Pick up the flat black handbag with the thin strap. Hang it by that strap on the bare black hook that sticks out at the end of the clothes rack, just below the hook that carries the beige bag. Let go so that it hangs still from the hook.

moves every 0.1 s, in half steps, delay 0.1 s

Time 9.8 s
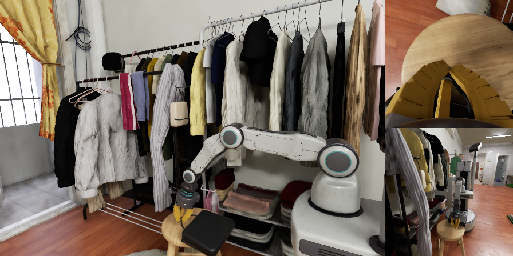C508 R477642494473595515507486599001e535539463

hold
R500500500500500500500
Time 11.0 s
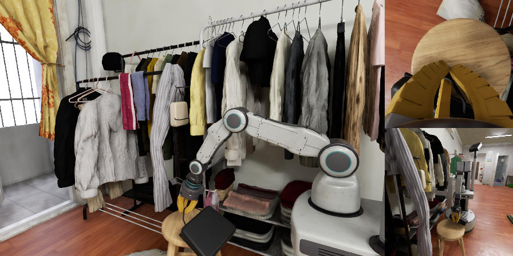C508 R482628491466592518506483598001e540520460

R533430479505500509500
R537428478505500509500
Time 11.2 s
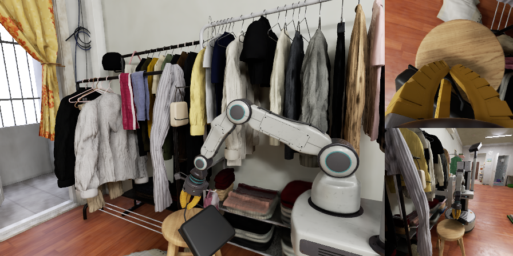C508 R485623489464591520507482598001e542516459

R538430477505500509500
R538432475505498507500
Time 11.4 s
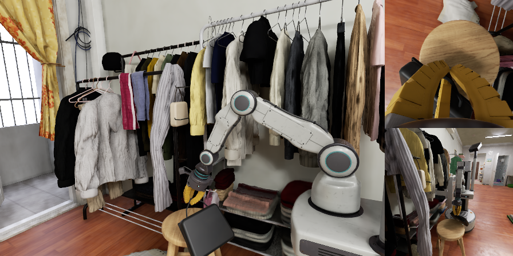C508 R489615487461589521508480598002e545508457

R533432479502498506500
R526432484502500506500
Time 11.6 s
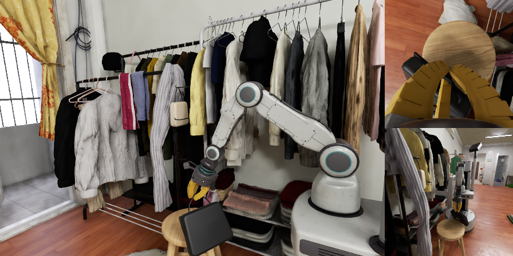C508 R493609484458588522508479597002e550501454

R521436488502500506500
R517438489504498505500
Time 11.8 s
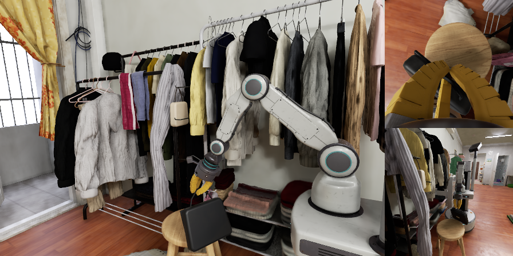C508 R497601482456587523509478597001e556492451

R505436496504498505500
R493434505502500506500
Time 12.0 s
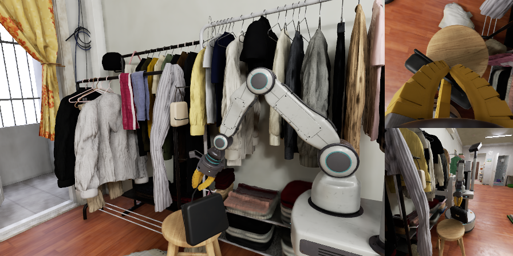C508 R498594481454585524508477597001e560488449

R484434514502502506500
R480436522503502508500
